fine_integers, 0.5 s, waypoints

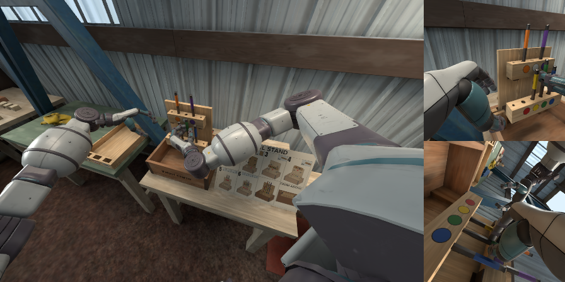R 663 -232 274, 73 -68 -3, 68 73 5, 8, tips 21 43 153, 30 71 155, 6 73 154. L 810 -78 259, -30 -56 -77, -53 77 -36, 69, tips 21 -13 153, 30 -102 154, 6 -103 154. Base. Head -32 44. Camera 121 -44 735, 61 -38 -69, -53 -85 0
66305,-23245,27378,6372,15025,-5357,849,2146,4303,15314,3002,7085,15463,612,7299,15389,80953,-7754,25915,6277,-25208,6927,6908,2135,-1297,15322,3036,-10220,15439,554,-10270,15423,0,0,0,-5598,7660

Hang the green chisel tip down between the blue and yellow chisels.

66348,-23249,25997,6368,15026,-5359,0,2209,5009,15074,2954,6528,15310,596,7048,15309,80954,-7738,25884,6278,-25207,6927,6921,2122,-1270,15322,3033,-10235,15440,559,-10332,15426,0,2,-2,-5596,7661
